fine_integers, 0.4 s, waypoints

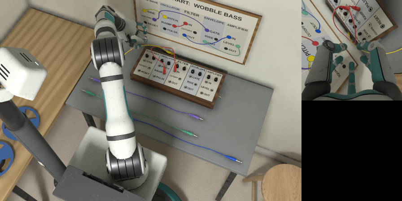R 692 254 1023, 38 -40 -83, 23 91 -34, 50, tips 0 -33 147, 32 -10 147, 19 27 147, -19 27 147, -32 -10 147. Base. Camera -238 -257 2347, 43 22 -88, 41 -91 -3
69174,25441,102287,2163,26425,-5363,4987,0,-3292,14661,3210,-1022,14668,1948,2669,14677,-1930,2657,14677,-3221,-1030,14658,0,0,0

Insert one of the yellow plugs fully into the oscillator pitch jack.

71866,30216,96561,4946,23715,-4884,4172,0,-2935,14625,2721,-900,14617,1695,2299,14626,-1701,2314,14626,-2738,-874,14615,-13,8,1
